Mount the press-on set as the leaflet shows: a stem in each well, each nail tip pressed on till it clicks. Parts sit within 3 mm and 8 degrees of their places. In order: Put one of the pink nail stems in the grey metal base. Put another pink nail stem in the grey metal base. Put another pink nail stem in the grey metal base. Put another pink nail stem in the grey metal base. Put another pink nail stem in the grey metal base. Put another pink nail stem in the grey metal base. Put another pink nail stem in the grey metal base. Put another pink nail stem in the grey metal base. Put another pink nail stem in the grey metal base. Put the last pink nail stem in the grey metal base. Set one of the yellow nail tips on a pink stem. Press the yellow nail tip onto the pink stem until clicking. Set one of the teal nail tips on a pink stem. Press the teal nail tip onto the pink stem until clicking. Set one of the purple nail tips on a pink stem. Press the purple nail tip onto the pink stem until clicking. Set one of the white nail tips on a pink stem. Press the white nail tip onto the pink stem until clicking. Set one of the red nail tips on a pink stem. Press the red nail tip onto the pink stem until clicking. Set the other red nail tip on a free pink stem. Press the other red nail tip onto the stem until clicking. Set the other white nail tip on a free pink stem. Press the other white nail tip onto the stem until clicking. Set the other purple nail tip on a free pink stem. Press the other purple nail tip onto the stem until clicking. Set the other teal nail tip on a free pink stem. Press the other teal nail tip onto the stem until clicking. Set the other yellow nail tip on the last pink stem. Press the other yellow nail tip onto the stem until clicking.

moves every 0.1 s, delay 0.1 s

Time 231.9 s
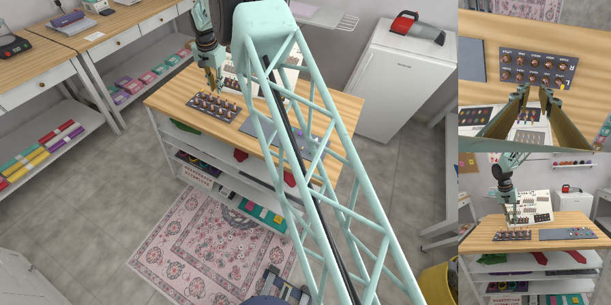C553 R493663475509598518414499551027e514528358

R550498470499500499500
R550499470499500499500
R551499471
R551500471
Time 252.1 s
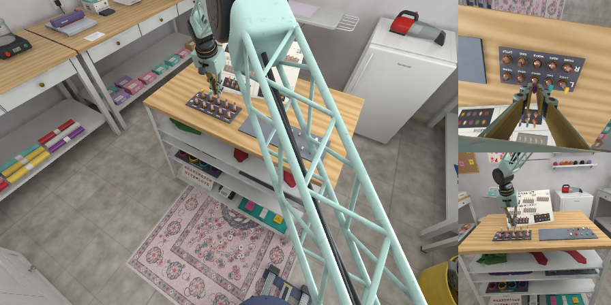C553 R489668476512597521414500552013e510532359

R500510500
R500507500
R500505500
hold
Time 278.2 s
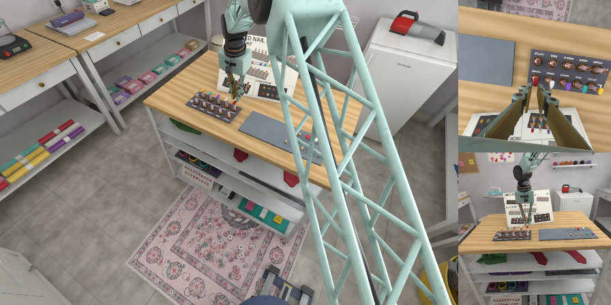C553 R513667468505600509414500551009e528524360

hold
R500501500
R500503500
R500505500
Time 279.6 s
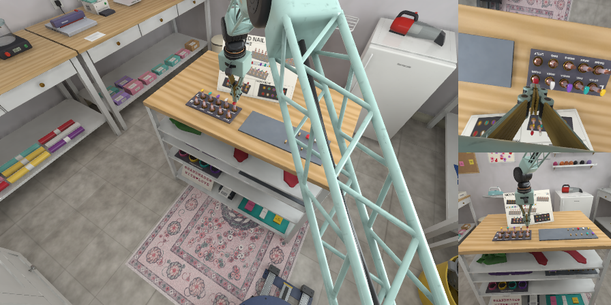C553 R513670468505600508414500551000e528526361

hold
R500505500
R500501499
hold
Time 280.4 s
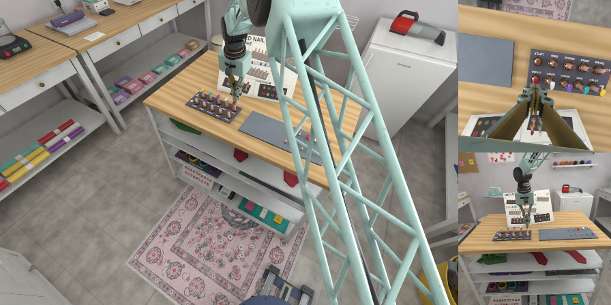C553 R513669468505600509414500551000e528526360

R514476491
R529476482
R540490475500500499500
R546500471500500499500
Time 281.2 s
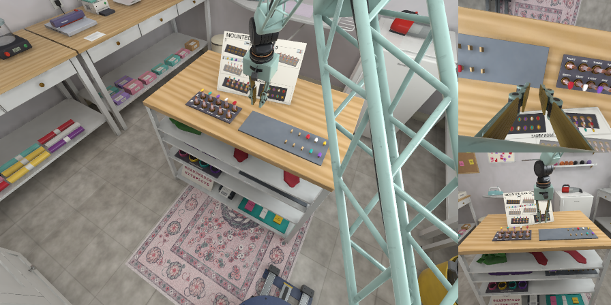C553 R540663450506599512414499551028e542504350

R547499471499500499500
R546500470
R546500470500500498500
R546500471
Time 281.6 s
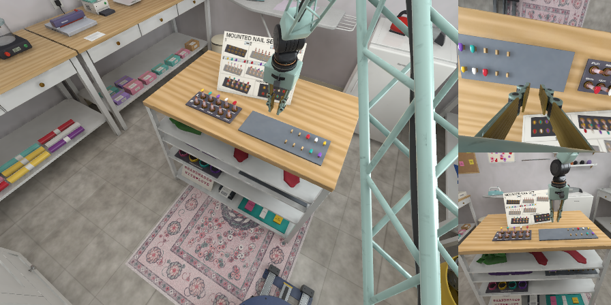C553 R560662438506599513414498551028e553495345

R547500470
R547500471499501499500
R546500471
R544503471500500498500
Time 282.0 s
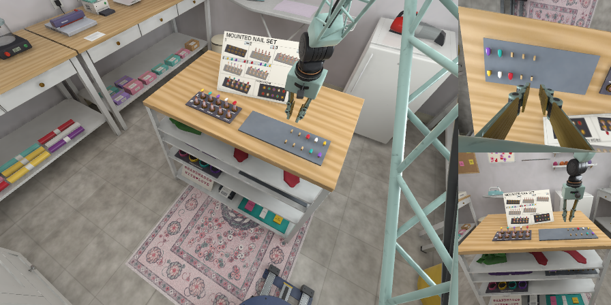C553 R581662424507599515414498551028e568487337

R542508473
R531517480
R519525488
R508524495
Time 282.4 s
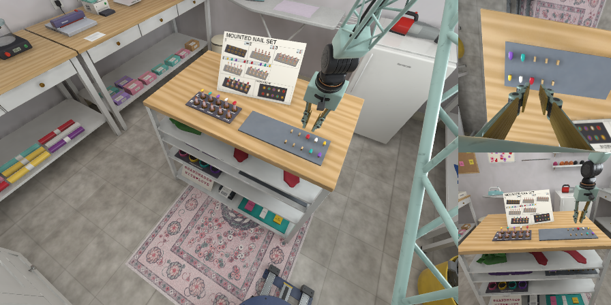C553 R594667416508598516414499551028e575486336

R502517498
R500508500
hold
hold
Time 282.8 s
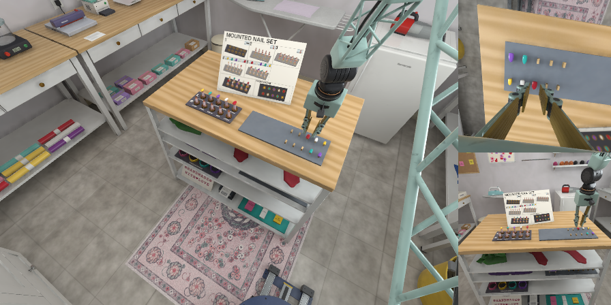C553 R595673415508599515414500551028e577491339

hold
hold
hold
R500506500
R501512500
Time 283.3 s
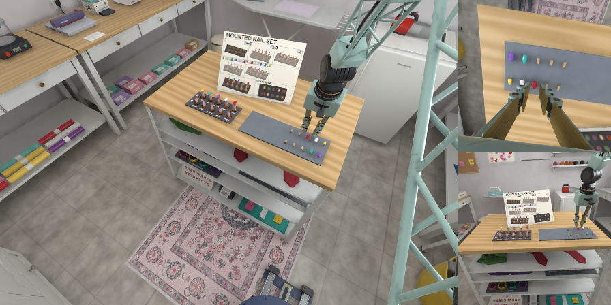C553 R595673415509599515414500551028e577491340

R501516500
R500514500
R500511500
R500508500
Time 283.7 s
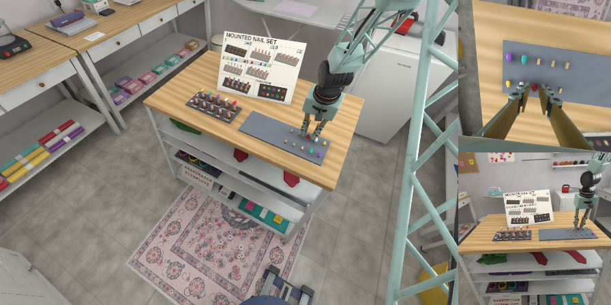C553 R596679415509599514414500551028e578495342

hold
R500501500
hold
R500500500500500500472
hold
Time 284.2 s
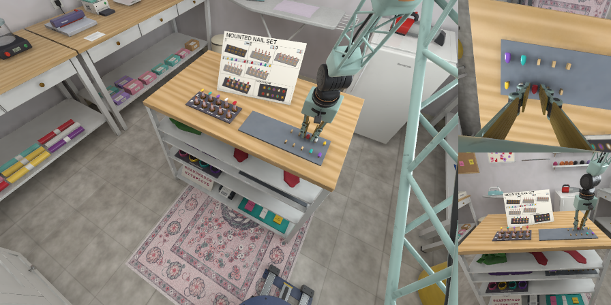C553 R596681415509599515414500551028e578496343

hold
hold
hold
hold
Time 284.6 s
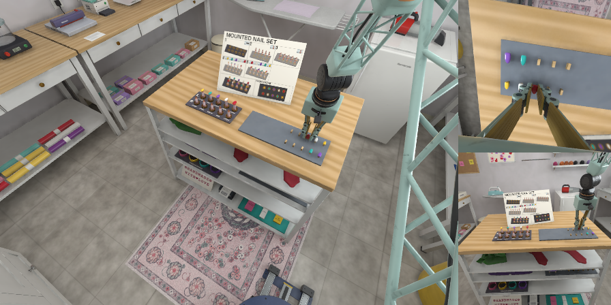C553 R596681415509599515414500551016e578496343

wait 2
R500482500
R498464501
R487452505
R475459511
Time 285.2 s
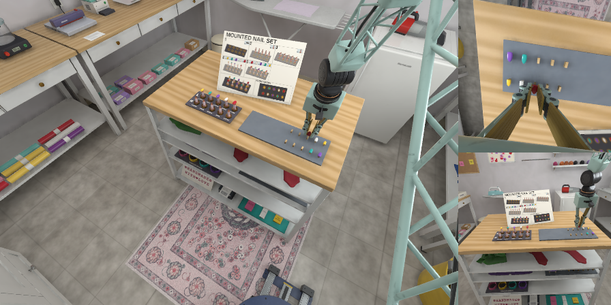C553 R595673415509598515414500551015e577491339

R461474518
R452487522
R446499525500500500500
R445501524
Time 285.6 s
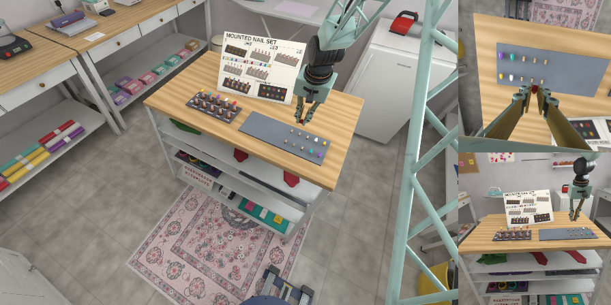C553 R578661423509599514414501551015e563487337

R446500524
R446500525
R446501525
R446501524
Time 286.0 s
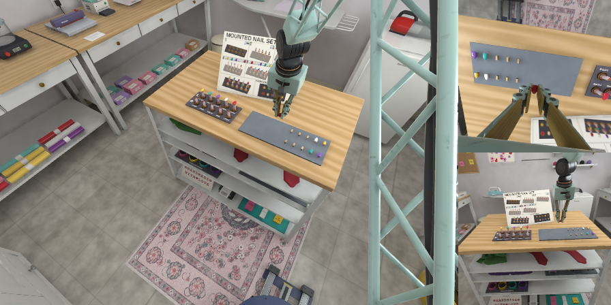C553 R556661433510599514414501551015e549492342

R446500524
R447500524
R447501525
R447501524
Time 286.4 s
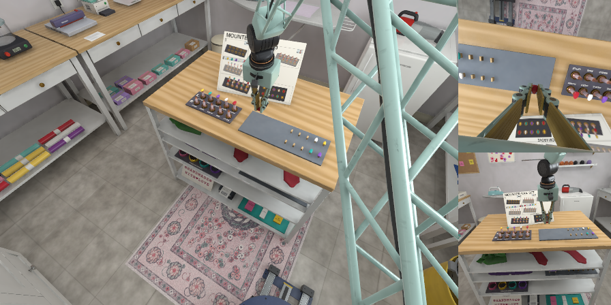C553 R534661443510599514414501551015e536499346

R446501524
R446500524
R446500525
R446500525
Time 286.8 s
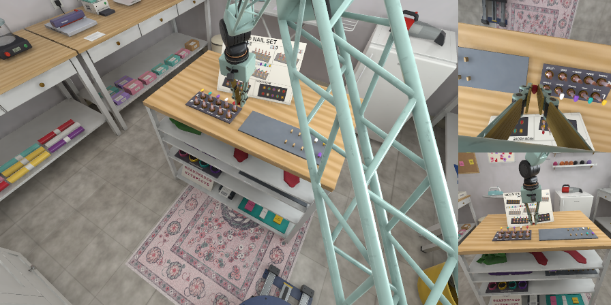C553 R515661452510599514414501551015e526506349

R447501524
R447501524502500501500
R447501525
R447501525
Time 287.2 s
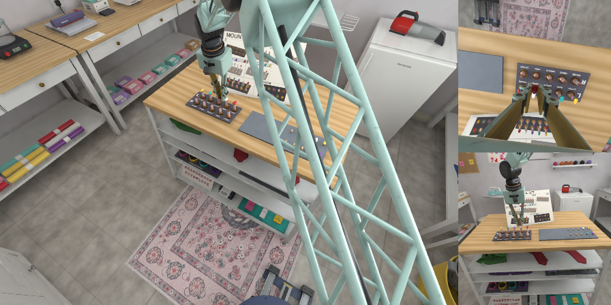C553 R489661463510599513414501551015e511522354

R447501525
R449502524
R456506521
R465510517502500501500
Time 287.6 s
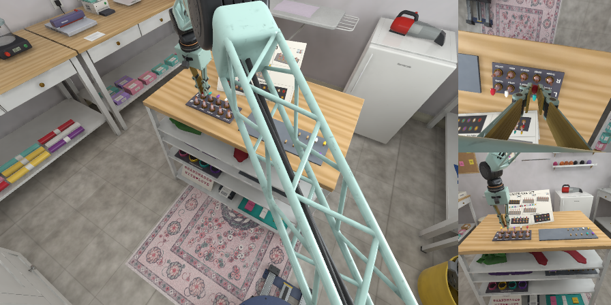C553 R468661473510599513414501551015e499541358

R479514511
R492514505
R499510502
hold
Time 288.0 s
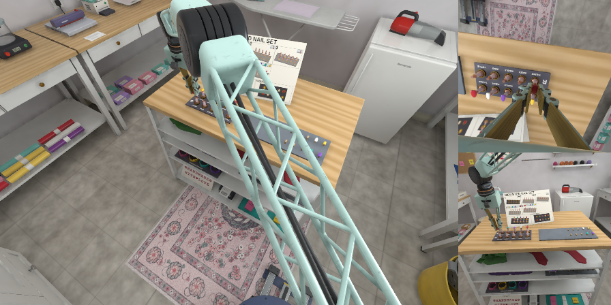C553 R460666476510599514414501552015e495549360

hold
hold
hold
hold
hold
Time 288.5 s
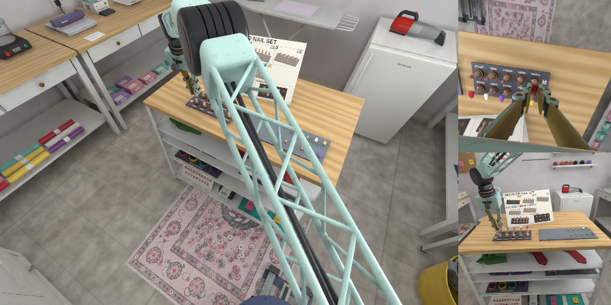C553 R460666477509598515414500551015e496548360

R501506500
R501511499
R501513500
R500509500
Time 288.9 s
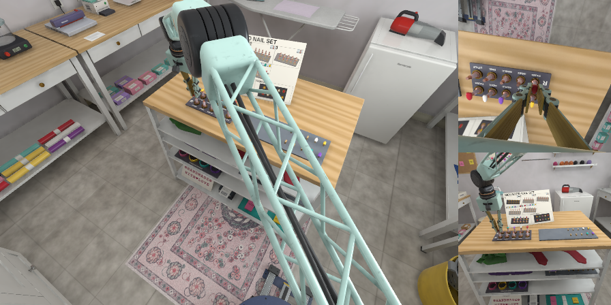C553 R461670476509599515414500551015e496550360

R500506500
R500505500
hold
R500502500500500500512
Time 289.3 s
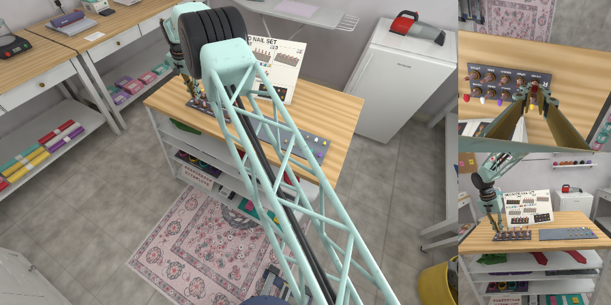C553 R461671477509598515414500551015e496551360

hold
hold
hold
hold
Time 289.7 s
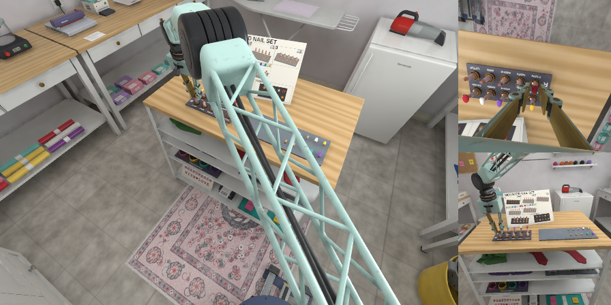C553 R461672476509598515414500551028e496551360

R500500500
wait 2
R501493502
R502487504
R505487507
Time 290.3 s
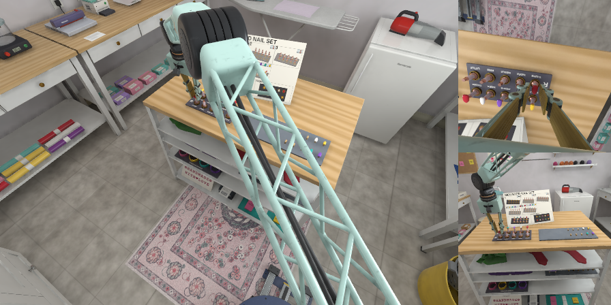C553 R461671477509598515414500551028e496550360

R506492509
R505498508
R502499503
hold
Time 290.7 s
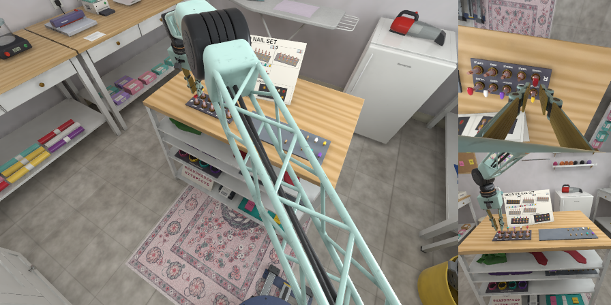C553 R463667480509599515414500551028e497552361

R500501500500500500472
hold
hold
hold
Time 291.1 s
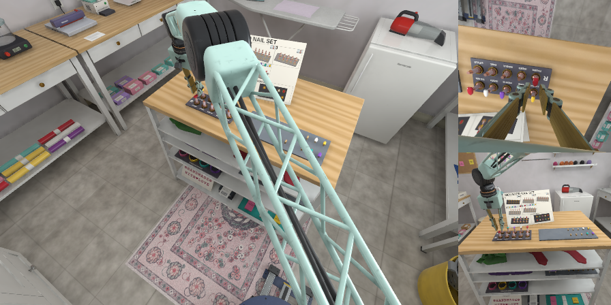C553 R463667480509599515414500551026e497553362

hold
hold
hold
R500503500
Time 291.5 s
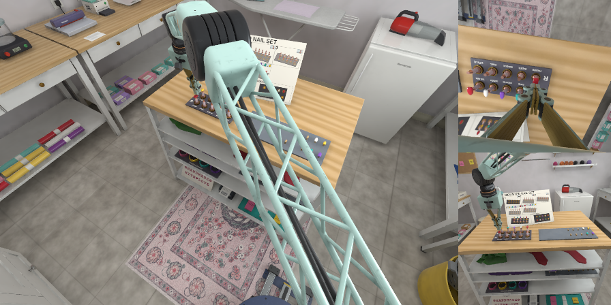C553 R463667480509599515414500551000e497553362

R500505500
R500506500
R500504500
hold
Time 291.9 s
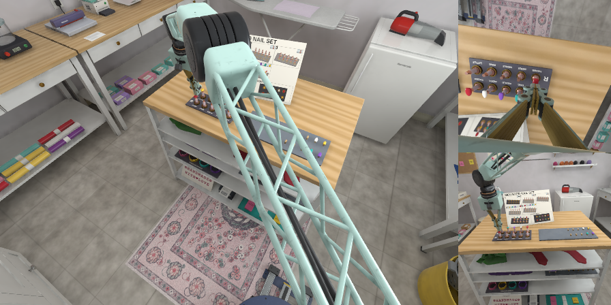C553 R463669480509599515414500551000e497554362

hold
hold
R500505500
R500507500
R500510500
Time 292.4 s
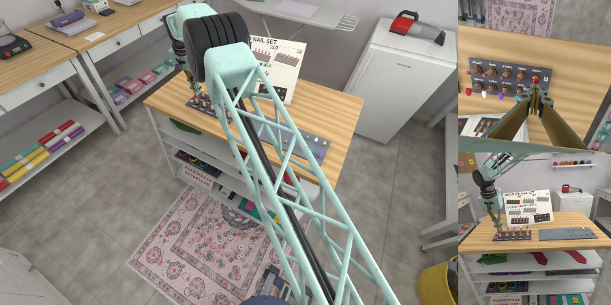C553 R463669480508599515414500551000e497554362

R501512501
hold
R501510500
R500506499
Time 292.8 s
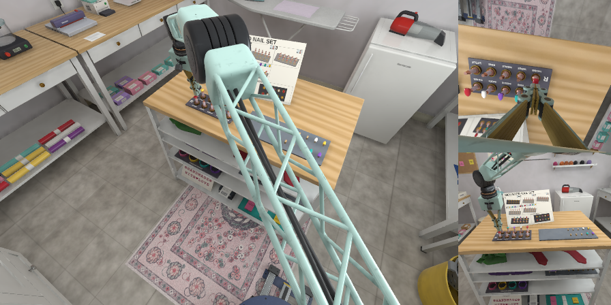C552 R463669480508599515414499551000e497555363

R500502499
R500501500
hold
hold
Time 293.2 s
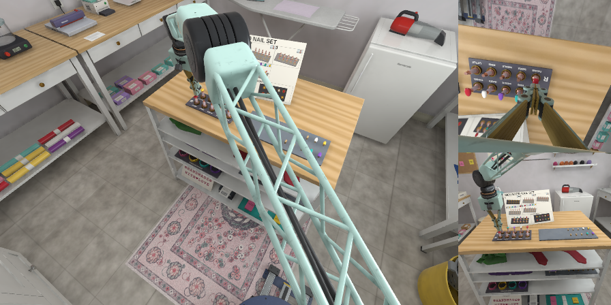C553 R463669480508599515414500551000e497554362

R507488496500500500520
R516477492
R531476485
R542489479
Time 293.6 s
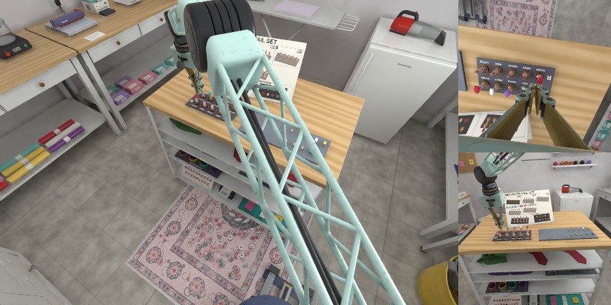C552 R469663477509598516414499551018e501541360

R549499475
R551497475
R550498475
R551499475498500499500
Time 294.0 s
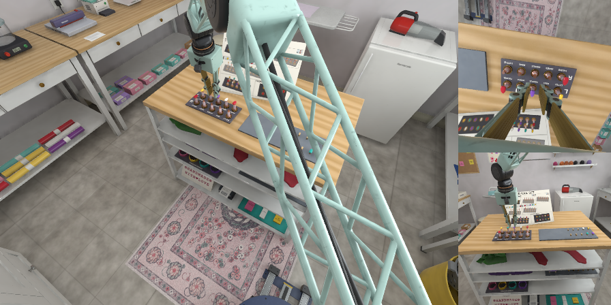C553 R487662468508598516414498551026e510525356

R550499475
R550499476
R550500476
R551500475
